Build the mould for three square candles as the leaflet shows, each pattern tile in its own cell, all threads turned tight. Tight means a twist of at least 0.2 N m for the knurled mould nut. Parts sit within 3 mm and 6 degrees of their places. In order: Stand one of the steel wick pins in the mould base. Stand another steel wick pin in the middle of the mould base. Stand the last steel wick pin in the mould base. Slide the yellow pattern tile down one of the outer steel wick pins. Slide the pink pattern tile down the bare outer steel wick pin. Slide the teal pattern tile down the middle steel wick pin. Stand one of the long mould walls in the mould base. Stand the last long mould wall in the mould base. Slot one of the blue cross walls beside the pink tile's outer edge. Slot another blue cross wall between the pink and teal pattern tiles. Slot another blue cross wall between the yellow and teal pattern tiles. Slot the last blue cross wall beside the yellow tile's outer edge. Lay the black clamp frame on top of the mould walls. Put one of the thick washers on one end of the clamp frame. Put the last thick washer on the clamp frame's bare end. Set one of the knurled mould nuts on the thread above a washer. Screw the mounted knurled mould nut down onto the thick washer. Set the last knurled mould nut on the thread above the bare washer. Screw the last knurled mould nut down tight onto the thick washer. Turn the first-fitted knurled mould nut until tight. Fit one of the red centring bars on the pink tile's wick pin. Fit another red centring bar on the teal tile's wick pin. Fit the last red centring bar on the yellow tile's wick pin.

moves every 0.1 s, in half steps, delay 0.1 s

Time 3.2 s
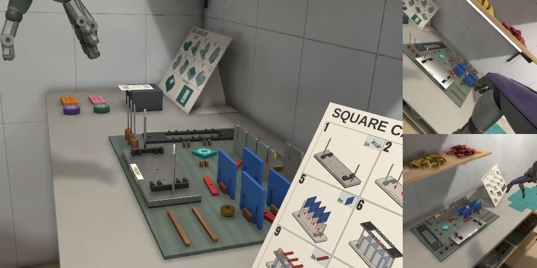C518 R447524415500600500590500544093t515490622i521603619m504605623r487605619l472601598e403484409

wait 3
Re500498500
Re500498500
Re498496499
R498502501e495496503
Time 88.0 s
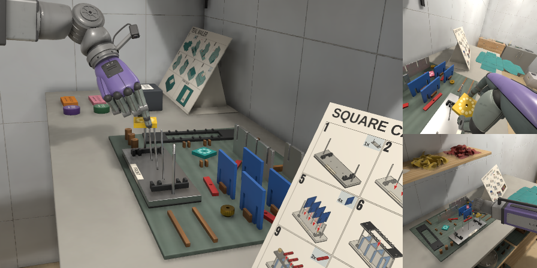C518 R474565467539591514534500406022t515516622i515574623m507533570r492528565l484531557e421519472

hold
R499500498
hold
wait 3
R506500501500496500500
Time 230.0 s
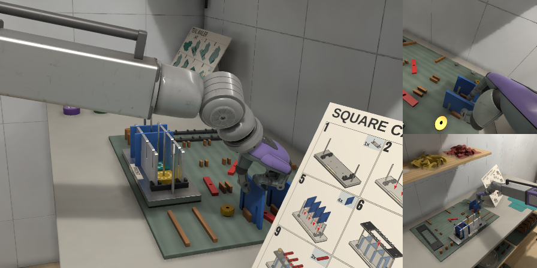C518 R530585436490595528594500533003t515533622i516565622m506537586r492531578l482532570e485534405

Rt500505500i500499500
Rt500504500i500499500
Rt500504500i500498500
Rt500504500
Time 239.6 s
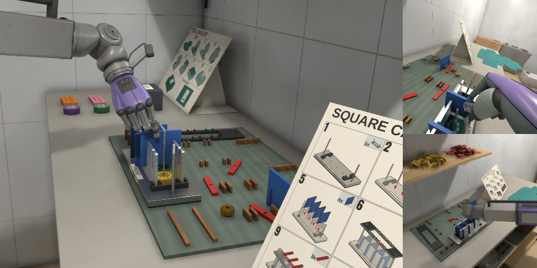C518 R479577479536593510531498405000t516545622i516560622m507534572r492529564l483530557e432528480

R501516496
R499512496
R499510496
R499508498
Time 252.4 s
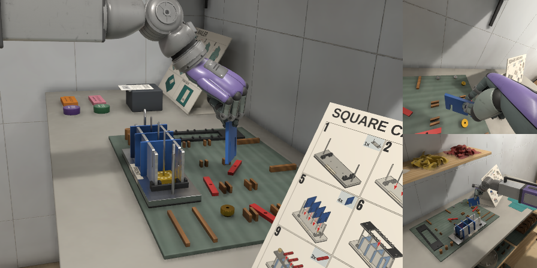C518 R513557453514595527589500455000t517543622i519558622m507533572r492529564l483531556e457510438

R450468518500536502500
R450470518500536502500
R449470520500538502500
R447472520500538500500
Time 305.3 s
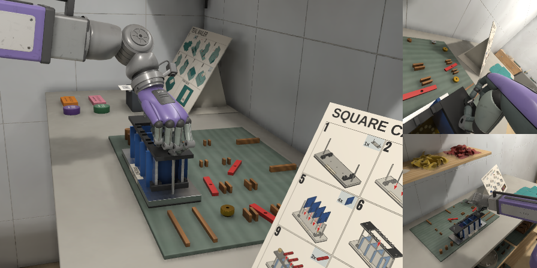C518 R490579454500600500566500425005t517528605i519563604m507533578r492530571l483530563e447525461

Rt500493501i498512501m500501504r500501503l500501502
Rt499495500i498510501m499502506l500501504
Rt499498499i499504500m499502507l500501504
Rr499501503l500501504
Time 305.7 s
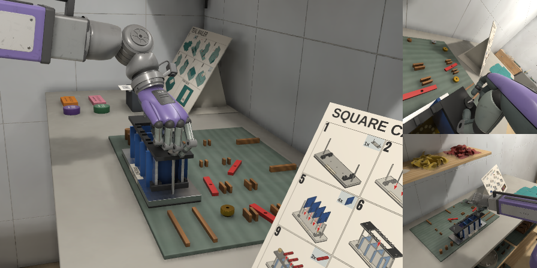C518 R490579454500600500566500425017t517523605i517574605m506535583r492531574l482531566e447525461

Rm500501503r499501503
R499496498i500499500m500501502
R499492498l500501502
R500480498r500500501l500501502
R500468500
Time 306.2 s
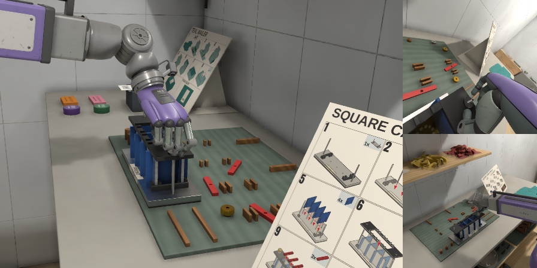C518 R490577454500600500566500425017t517523604i517573605m506536586r491532578l482532569e447523461

R500460500
R499464498l500500501
R499474498
hold
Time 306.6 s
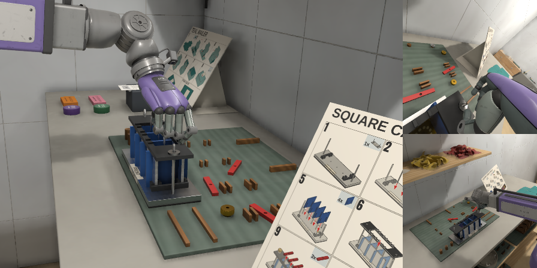C518 R490571454500600500566500425017t517523604i517573605m506536586r491532578l482533570e447518460

hold
hold
hold
R500494498
R500488498
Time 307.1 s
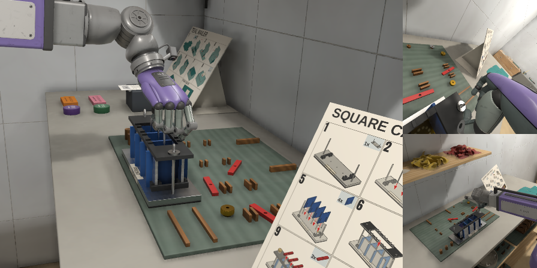C518 R490570454500600500566500425017t517523604i517573605m506536586r491532579l482532570e447518461

R500484498
R500486498
R499490498
hold
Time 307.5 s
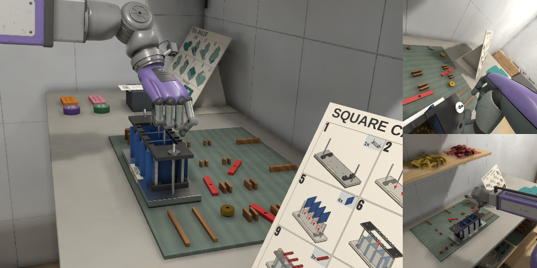C518 R490568454500600500566500425017t517523604i517573605m506536586r491532579l482532570e447516460

hold
R500500500
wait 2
B500499500
B499490500
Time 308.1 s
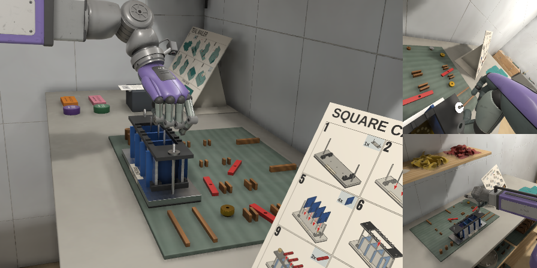C518 R490567454500600500566500425017t517523604i517573605m506536586r491532579l482532570e447516460

B497475500
B495461500
B494454500
B495456500
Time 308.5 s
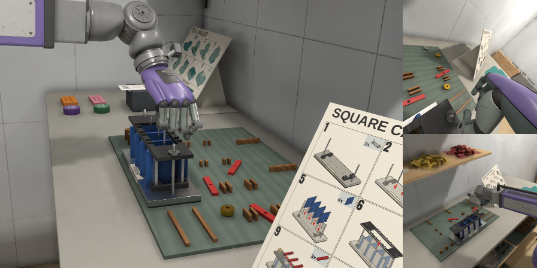C518 R494567442500600500566500425017t517523604i517573605m506536586r491532579l482532570e452516446

B496465500
B498480500
hold
R497498505
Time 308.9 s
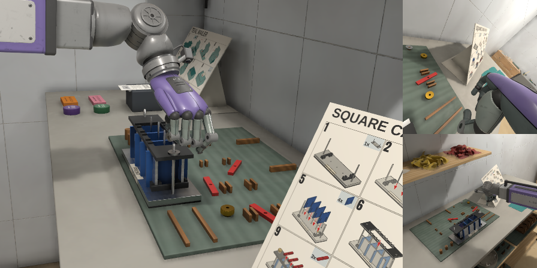C518 R498567430500600500566500425017t517523604i517573605m506536586r491532579l482532570e455516437

hold
hold
hold
hold
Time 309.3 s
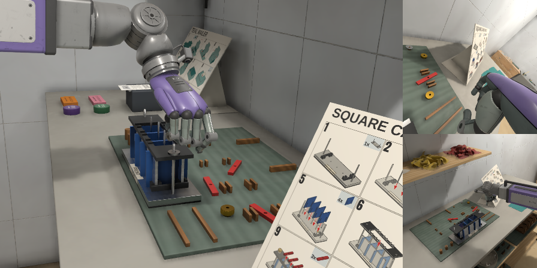C518 R498567431500600500566500425017t517523604i517573605m506536586r491532579l482532570e455515437

hold
R510502502500496500500
R523506506500490500500
R548512514500482500500
R567516521500474500500
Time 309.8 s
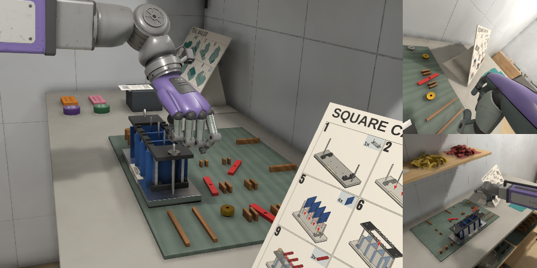C518 R501568432500600500570500428017t517523604i517573605m506536586r491532579l482532570e458517438

R584522528500468500500
R593524532502464499500
R597526533502462499500
R597526531500460498500
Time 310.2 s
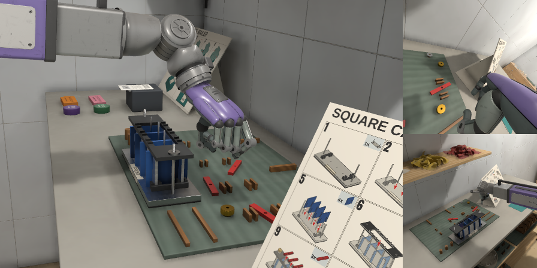C518 R519573438499600500584500446017t517523604i517573605m506536586r491532579l482532570e473521440

R599526532500460498500
R599524534502460499500
R597524533502462499500
R597524533500462498500
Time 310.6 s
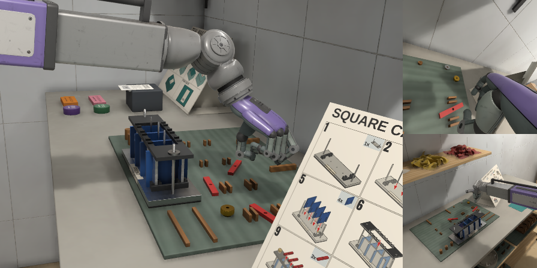C518 R539579445499600500596501471017t517523604i517573605m506536586r491532579l482532570e491526440

R597524531500462498500
R597526531502460499500
R597526531502460499500
R593524530502464499500
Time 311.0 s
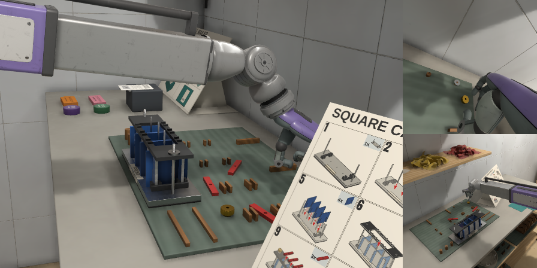C518 R558585452499600499600501498017t517523604i517573605m506536586r491532579l482532570e510531441

R580524527502468499500
R560524522503474497500
R538520512501484496500
R517512504500494498500
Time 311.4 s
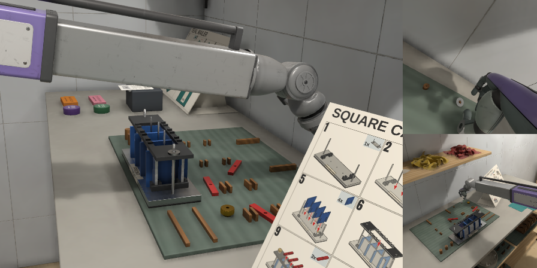C518 R573590457499600500598501518017t517523604i517573605m506536586r491532579l482532570e524536441

R504506499
hold
hold
hold
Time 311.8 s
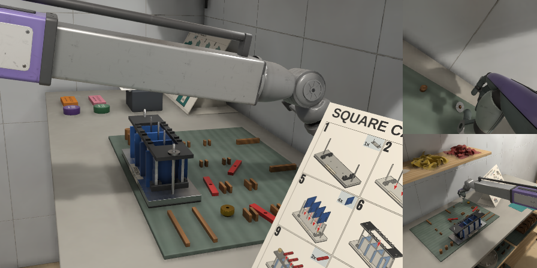C518 R575591457500600500598500519017t517523604i517573605m506536586r491532579l482532570e525537441

hold
R500506500500498500500
R500516498
R500530498
R500536498502500499500
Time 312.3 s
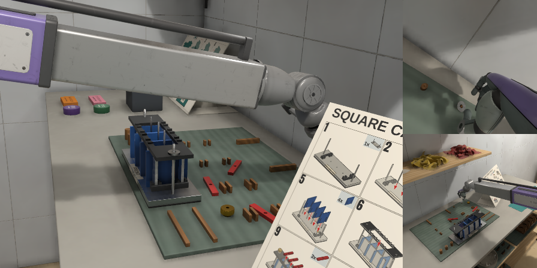C518 R575596458500600500598500520017t517523604i517573605m506536586r491532579l482532570e525540441

R500538498
R499532498
R499520498
R498510500
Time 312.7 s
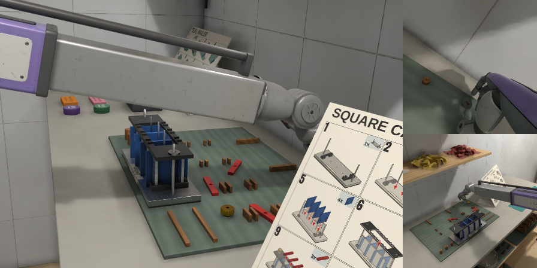C518 R575602457500600500598500520017t517523604i517573605m506536586r491532579l482532570e525546440

hold
hold
R499498498
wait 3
Rt501503500i501496500
Rt501505500i501495500
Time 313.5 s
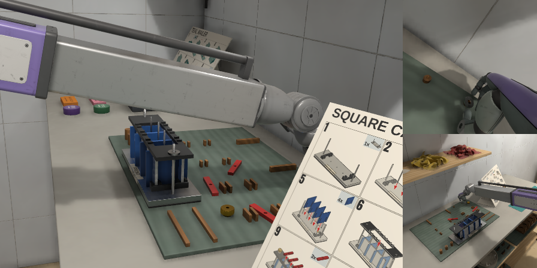C518 R575602457500600500598500520017t517523604i517573605m506536586r491532579l482532570e525547440

hold
Ri500495500
Rt500502500i500495500
Rt500502500i500495499
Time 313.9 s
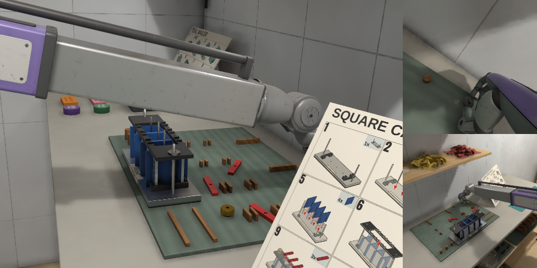C518 R575602457500600500598500520008t517528604i518566605m506536586r491532579l482532570e525547440

Rt500503500i501495499
Rt500503500i501495499
Rt500500499i500499499
Rt500502498i500498498m500499498r500499497l501499498
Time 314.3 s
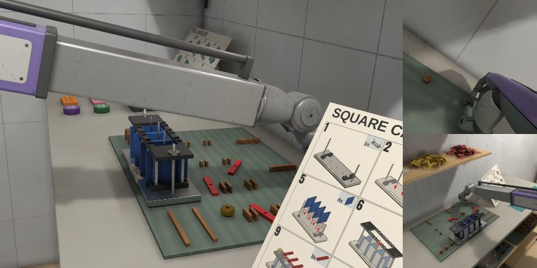C518 R575602457500600500598500520005t517529605i519562605m506536586r491532579l482532570e525546440

Ri500497498m500498496r500499496l501499496
Rt501504499i501496499r500499496l502499496
Rm500498496r500499496l502499496
Rm500498496r500499496l501500496
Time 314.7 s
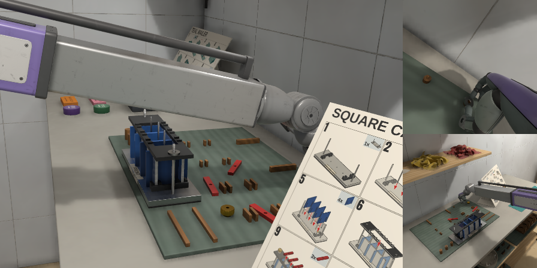C518 R575602457500600500598500520003t518530604i519562604m506534583r491531575l483531566e525546440

Rm501499496r500499496l501499496
Rt499503498m501499496r500499496l501500497
R500496500m500499496r500499496l501500497
R500492500
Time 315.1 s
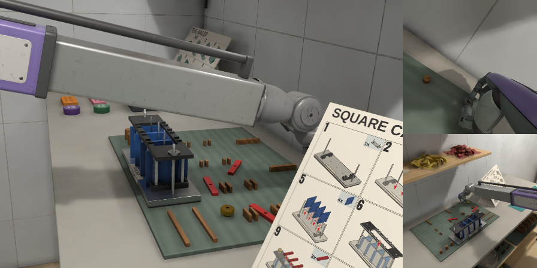C518 R575602457500600501598500520001t518531605i519562605m507533577r492529570l484531561e525546440

R498482500t499502498m500500497r500499496
R498472500
R499470498
R500472498i501495497m500500498r500500497
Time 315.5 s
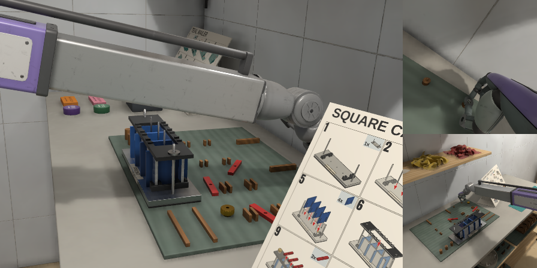C518 R575599458500600500598500520001t518531604i519563605m507533575r492528568l484531559e525543440

R500482498
hold
hold
R486494505500496500500
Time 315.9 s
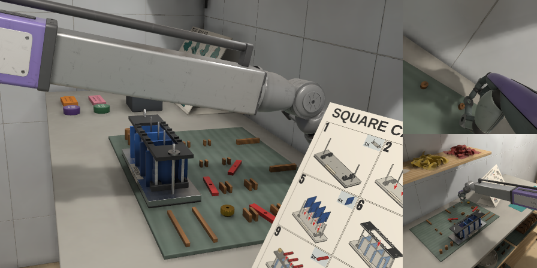C518 R575596457500600500598500520001t518531604i519563605m507532573r492528567l484531559e525541440

R472490513500492500500
R450482526500486500500
R431476536500480500500
R414472544500476500500
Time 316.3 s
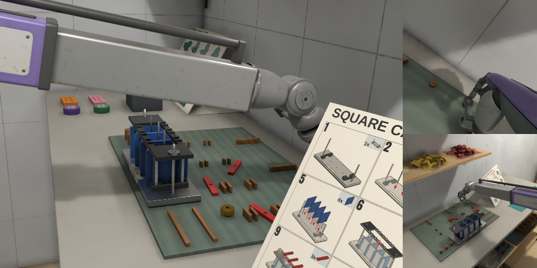C518 R569594461500600500596500527001t518531604i519563605m507532573r492528567l484531559e517538442

R407470550500474500500
R402468551500472502500
R402468553501472502500
R404468552501472502500
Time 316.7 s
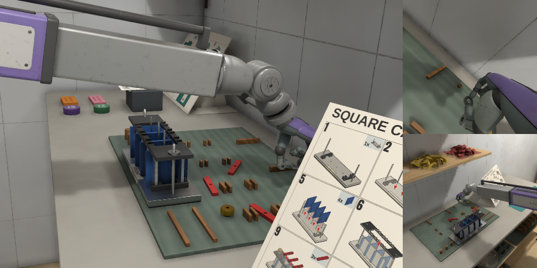C518 R550588471500600500590500544001t518531604i519563605m507532573r492528567l484531559e501533447

R404470554502472500500
R402468551502472500500
R400468553501472502500
R404468552500472502500
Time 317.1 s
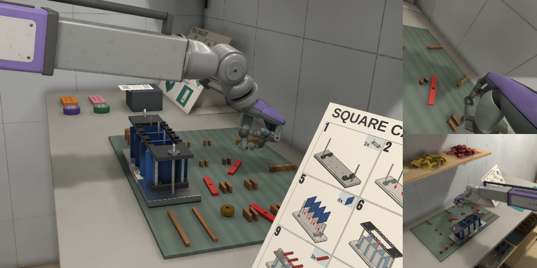C518 R530582482501600500579499561001t518531604i519563605m507532573r492528567l484531559e486528452

R404468552500472502500
R402470551501472502500
R402470551501472502500
R402468551502472500500
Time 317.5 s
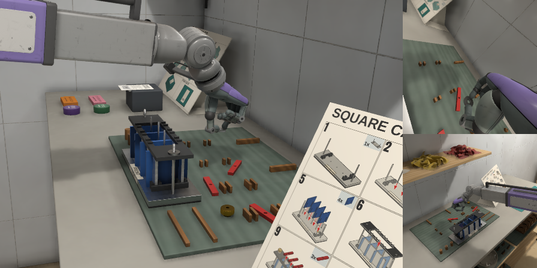C518 R511576493500600500566500575001t518531604i519563605m507532573r492528567l484531559e472523457

R404468552502472500500
R404470552500472502500
R404472552500472502500
R404476552501472502500
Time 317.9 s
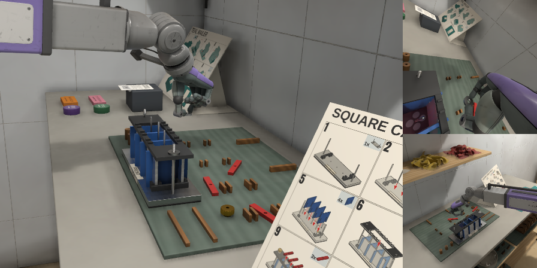C518 R491571504500600500551500586001t518531604i519563605m507532573r492528567l484531559e459518463

R407486550501474502500
R418500545501476502500
R433512534500480500500
R457514522502488500500
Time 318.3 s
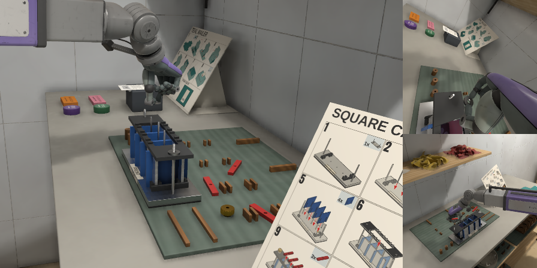C518 R474569513500600500535500594001t518531604i519563605m507532573r492528567l484531559e448517469

R479512511501494502500
R493506502
hold
hold
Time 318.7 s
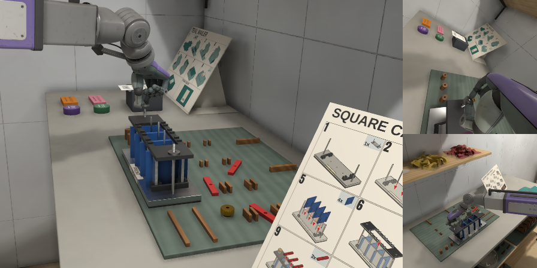C518 R470572516499600500531500595001t518531604i519563605m507532573r492528567l484531559e447519471

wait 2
R501502496
R501504496
R501508496
R500510498
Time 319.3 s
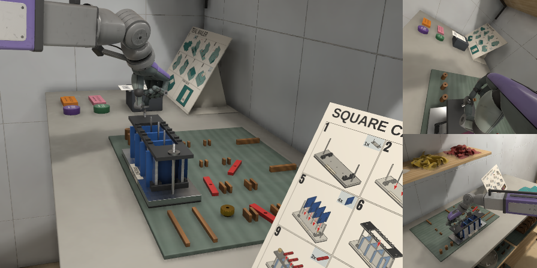C518 R470572516499600500531500595001t518531604i519563605m507532573r492528567l484531559e447520470

R500510498
R500508498
R500506498
R500504498
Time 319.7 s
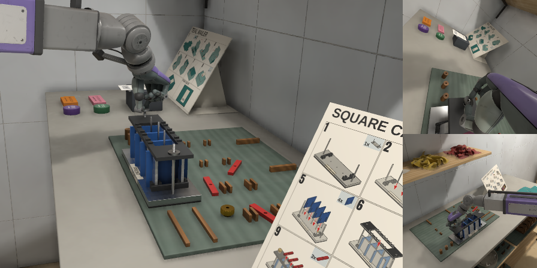C518 R470575516499600500531500595001t518531604i519563605m507532573r492528567l484531559e447522470

hold
hold
hold
R499500496
R499504496
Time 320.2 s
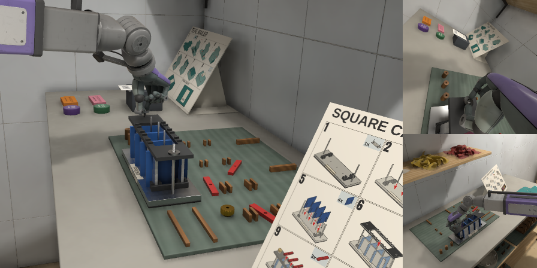C518 R470576516499600500531500595001t518531604i519563605m507532573r492528567l484531559e447522470

R500508498
R500512498t500501499i500494497
R499510498
R499508498
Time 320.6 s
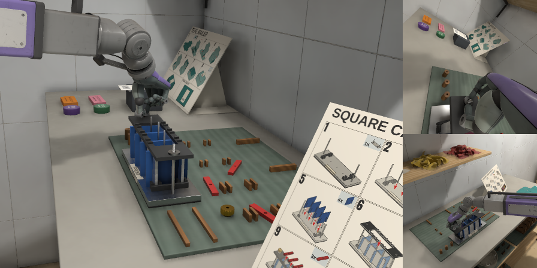C518 R470578516499600500531500595001t518531605i518562605m507532573r492528567l484531559e447524470

hold
hold
hold
Rt500501499i501497499r500500499l500500501
Rt500500499i500501500r500500499l500500499
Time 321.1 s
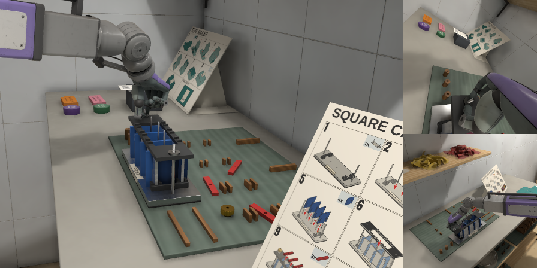C518 R470578516499600500531500595002t518531605i519562604m507532573r492528567l483531559e447525470

Rt500499500r500500499l501500500
Rr499500500l501500500
Rt500498500i500502500r500500501l500500501
Rt500498500r500500501
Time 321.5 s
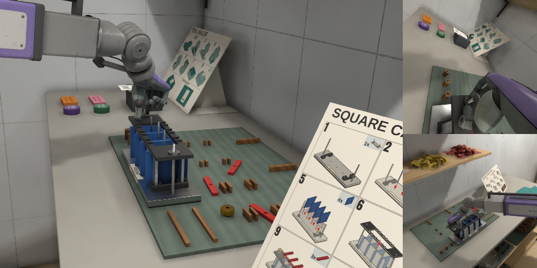C518 R470579516499600500531500595004t518529605i519564604m507532573r492528568l483531559e447525470

Rt500495500i499506501m500500501
Rt499493501i498509501m500501507r500501503l500499504
Rt499495500m500502509r500502505l499501508
Ri499504500m499503509r500502506
Rt499500499i500501500m499503507r499502505l500501505
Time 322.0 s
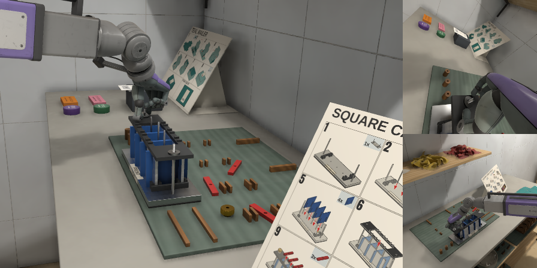C518 R470579516499600500531500595016t518523605i517572605m507534581r492530573l482531565e447525470

Rm500501503
R500494498m500501503r500501503l500501502
R500490498m500501502r500500502l500501502
R499480498l500501502
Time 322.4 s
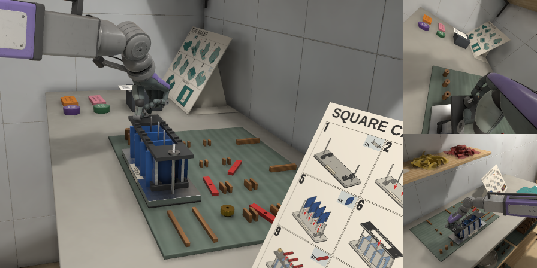C518 R470577516499600500531500595016t517523604i517572605m506536586r491531578l482532568e447524471

R499466496l500501503
R499460496
R500464498
R500476498l500500501
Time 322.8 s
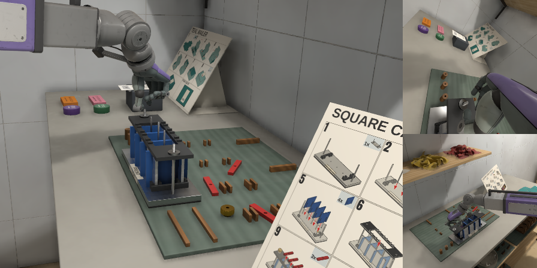C518 R470571516499600500531500595017t517523604i517572605m506536586r491531579l482533570e447519470

R500488498
hold
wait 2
Rt501498503i500504505m500502503
Rt501490511i500513512m499513520
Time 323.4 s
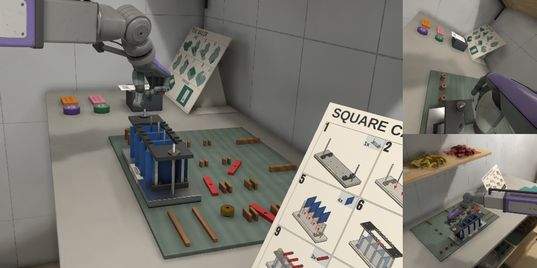C518 R470570516499600500531500595017t517523604i517573605m506536586r491531579l482532570e447518470

Rt500479516i502523514m498534533
Rt498473514i506525509m500554532
Rt498477507i505515503m501550518
R499496498t500487501i505508499m501537504
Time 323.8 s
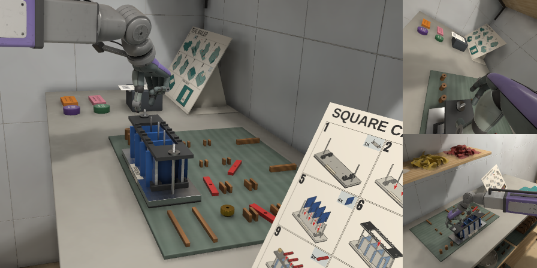C518 R470570516499600500531500595082t516496622i522600620m505586624r491531579l482532570e447518470

Rt501494500i502503499m501519499
hold
R501498496t498503500i501500500m500498500
R504490491500498500500t498507500i500496501m500492500
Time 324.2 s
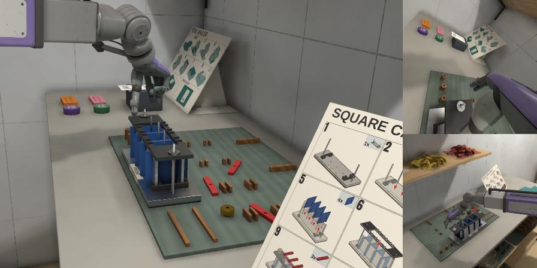C518 R470570516499600500531500595093t517491622i524603619m506604623r491531579l482532570e447518470

R509482482t498510500i500493502m500489500
R522474464500494500500t499511500i500491503m500489500
R532472446500492500500t500511500i500493502m500489500
R546476427500488500500t500511500i500492502m500489500
